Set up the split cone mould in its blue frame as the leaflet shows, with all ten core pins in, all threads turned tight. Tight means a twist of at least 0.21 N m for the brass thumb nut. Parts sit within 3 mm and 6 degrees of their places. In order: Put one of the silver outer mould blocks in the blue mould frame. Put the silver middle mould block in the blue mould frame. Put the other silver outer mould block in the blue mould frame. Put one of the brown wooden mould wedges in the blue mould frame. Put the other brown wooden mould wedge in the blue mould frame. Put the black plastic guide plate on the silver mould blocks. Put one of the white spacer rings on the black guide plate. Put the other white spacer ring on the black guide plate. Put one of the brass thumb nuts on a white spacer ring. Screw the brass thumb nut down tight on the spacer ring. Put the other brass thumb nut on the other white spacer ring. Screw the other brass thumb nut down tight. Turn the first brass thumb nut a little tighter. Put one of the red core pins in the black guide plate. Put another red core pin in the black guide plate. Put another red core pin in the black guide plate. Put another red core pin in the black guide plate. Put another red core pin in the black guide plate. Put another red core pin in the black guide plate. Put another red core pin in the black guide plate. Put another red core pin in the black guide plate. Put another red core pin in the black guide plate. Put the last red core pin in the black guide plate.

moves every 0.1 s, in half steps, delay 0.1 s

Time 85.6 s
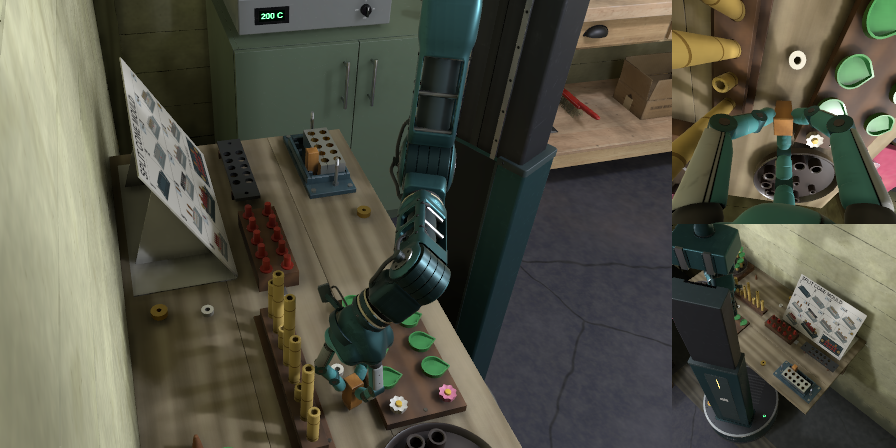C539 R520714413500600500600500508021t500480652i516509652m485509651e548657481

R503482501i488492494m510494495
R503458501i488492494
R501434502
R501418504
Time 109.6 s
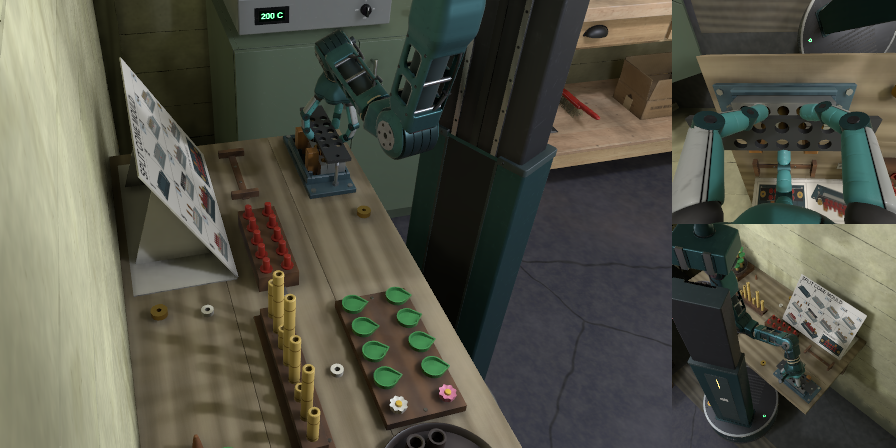C539 R509706580496600501478501403057t500470650i526515650m457525652e542656506

Rt499506499i477499493m534486489
Rt499506498i477499493m534487489
R503502501t499506498i477499492m534487489
R503506501t499506498i477499492m534487489
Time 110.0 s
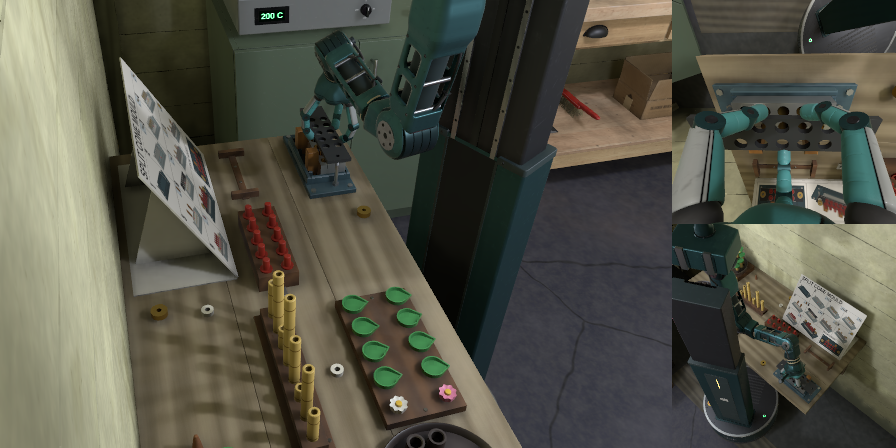C539 R509706580496600501478501403057t500470651i526515651m457525652e542656506

R501510502t499506498i477499492m534487489
R501514502t499506498i477499492m534487489
R501516502t499506498i477499492m534487489
R503516501t499506498i477499492m534487489
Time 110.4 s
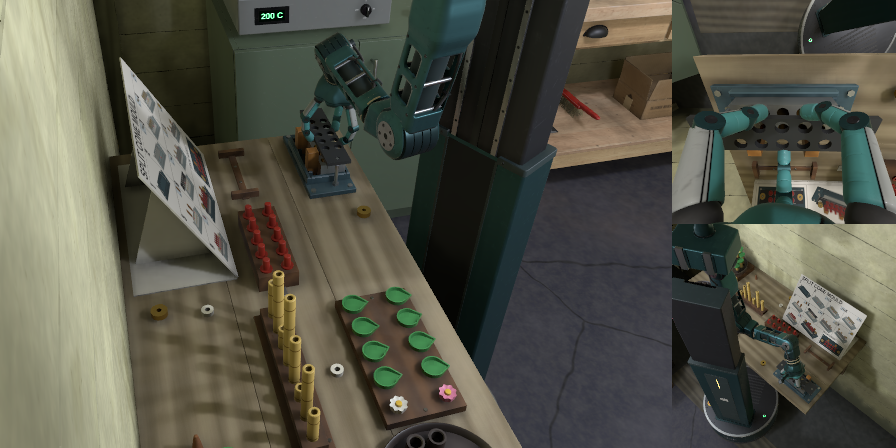C539 R509708580496600501478501403057t500470651i526515651m457525652e542656506

R501512502t499506498i477499492m534487489
R501510502t499506498i477499492m534487489
Rt499506498i477499492m534487489
R504504502t499506498i477499492m534487489
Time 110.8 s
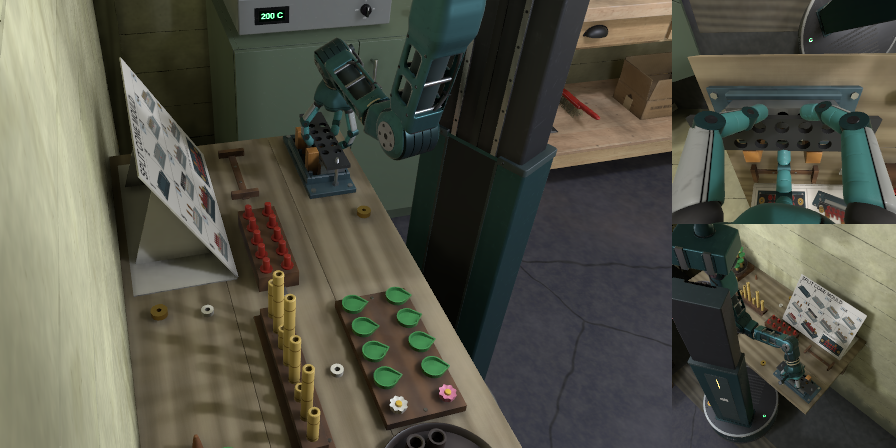C539 R509710580496600501478501403057t500470651i526515651m457525652e542656506

Rt499506498i477499492m534487489
R501502502t499506498i477499492m534487489
Rt499506498i477499492m534487489
R501502502t499506498i477499492m535487489
R501504502502500499500t499506498i477499492m535487489
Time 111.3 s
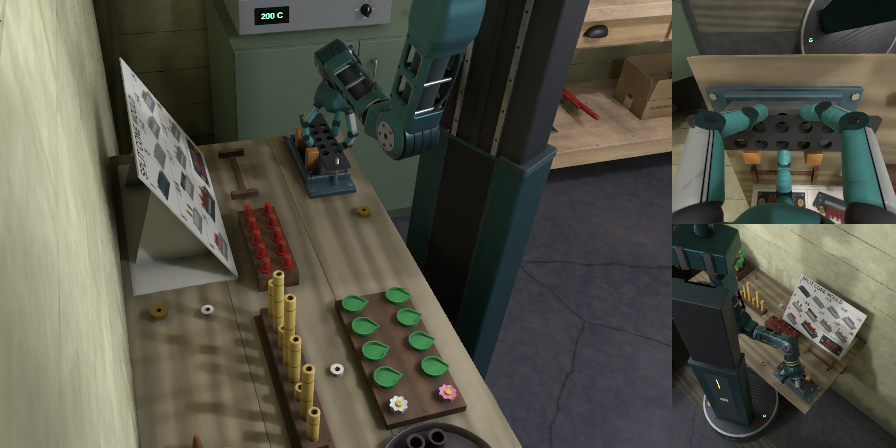C539 R509711580496600501478501403057t500470651i526515651m457525652e542656506

R501506502t499506498i477499492m535487489
R503508501t499506498i477499492m535487489
R503508501t499506498i477499492m535487489
Rt499506498i477499492m535487489
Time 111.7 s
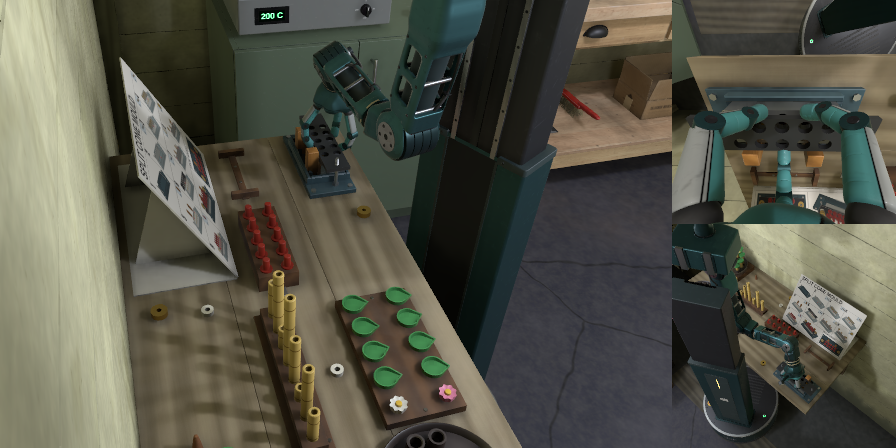C539 R509712580497600502478502403057t500470651i526515651m457525652e542656506

Rt499506498i477499493m535487489
Rt499506498i478499493m535487489
Rt499506498i478499493m535487489
Rt499505498i485495495m526489493
Rt500502500i494500499m509497499
Rt500499500i501500500m500500501
Rt500498500i501501500m499500500
R501504502t500498500i502501500m499500500
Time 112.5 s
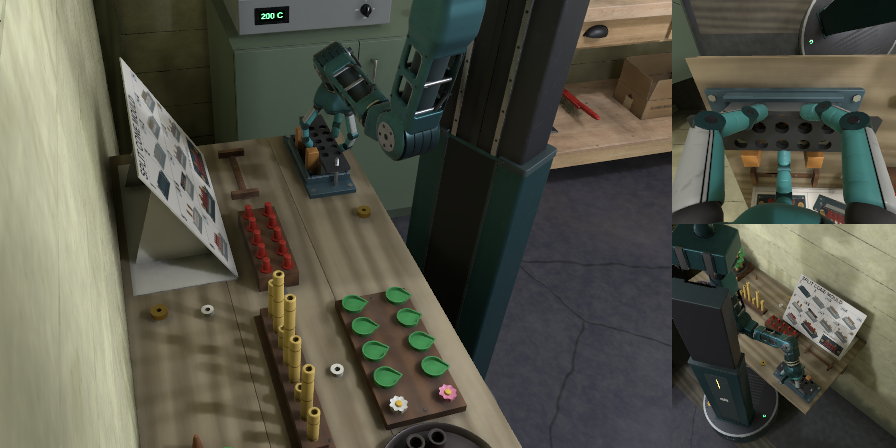C539 R509712580497600502478501403060t500469651i527516651m455526653e542656506

Rt500497500i502501500m499500499
R501504502t500492500i508504501m497502500
Rt500484501i518510502m491505500
Rt500480501i526515501m487507500
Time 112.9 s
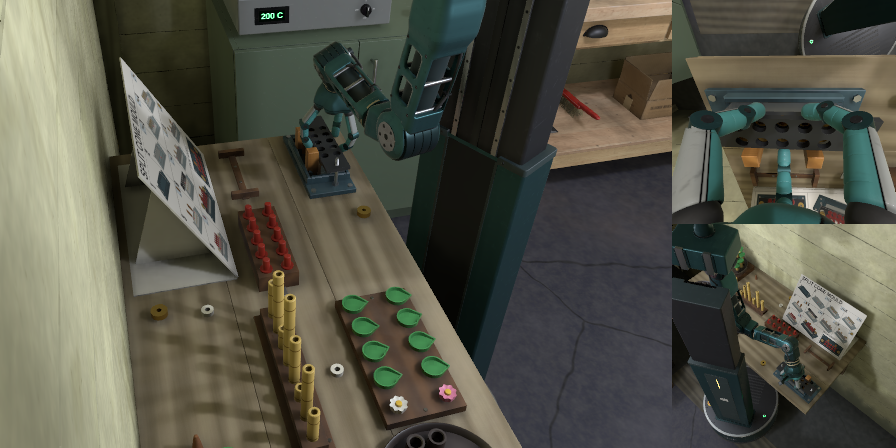C539 R509712580497600502478501402069t500462651i531518651m452527652e542656506

Rt500484501i517510501m491505500
Ri507504500m496502500
Rm501499500
Rm503498500
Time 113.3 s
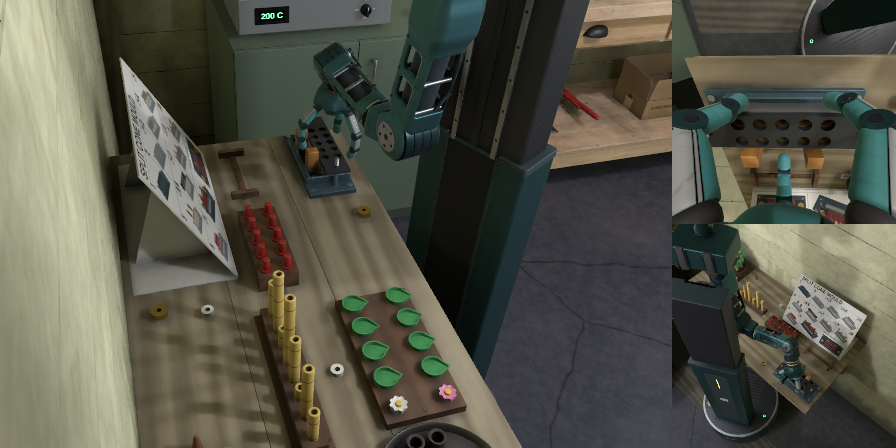C539 R509712580497600502478501403104t500443652i551529652m443533652e542656506

Rt500499500m504498500
Rm504498500
Rm504498500
Rm504498500
R501500502i497498500
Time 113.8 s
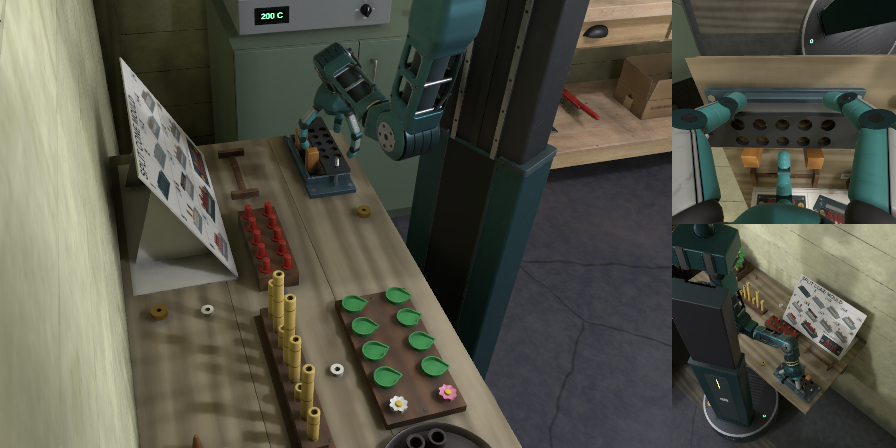C539 R509712580497600502478501403100t500443652i550529652m448530652e542656506

R501482502t500506500i492496500m506497500
R500462500t500510500i489494500m510494500
R493448483500496500500t500509500i489494500m511494500
R484446460500492500500t500510500i490494500m511494500
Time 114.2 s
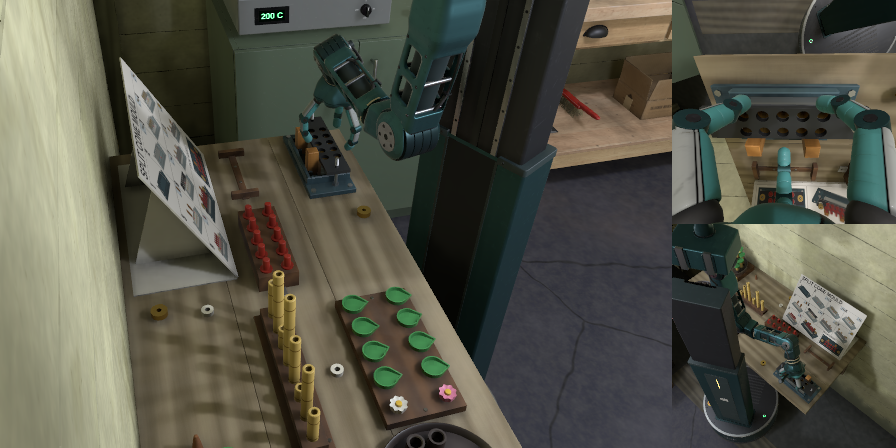C539 R508704578497600502479502402080t500451652i540523652m457525652e542656505

R473460433500488500500t500511500i490494500m510494500
R464474416499484498500t500512500i490494500m510494500
R461482408499482498500t500512500i490494500m510494500
R461482408499482498500t500512500i490494500m510494500
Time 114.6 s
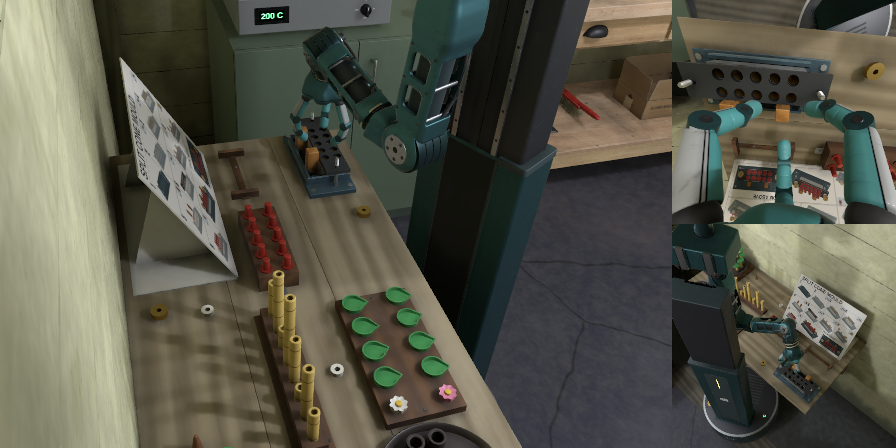C539 R501697561497600503490503401052t500465653i529516652m469518652e546657497

R461482408497480499500t500503499i497498499m503498499
R461482408497480499500t500509497i488493496m512493496
R459484406497480499500t500504500i498499500m503498500
R459484406498480501500t500502501m502499501
